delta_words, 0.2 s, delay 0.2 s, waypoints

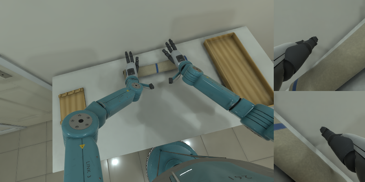R 128 682 441, -10 90 42, -21 -43 88, 29, tips 57 103 75, 26 141 100, 4 154 102. L -95 683 386, -10 90 42, 20 43 -88, 29, tips 54 -103 75, 27 -144 97, 4 -151 106. Base. Camera 1542, -10 93 36, 99 10 0

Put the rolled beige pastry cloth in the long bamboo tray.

R left 48 up 43 near 50 tipnear 11 ccw 2 tipleft 5 close 1t499500499i500503496m500500500 L left 41 up 31 near 73 tipaway 0 close 1t501500499i500500500m500497495 B500500500
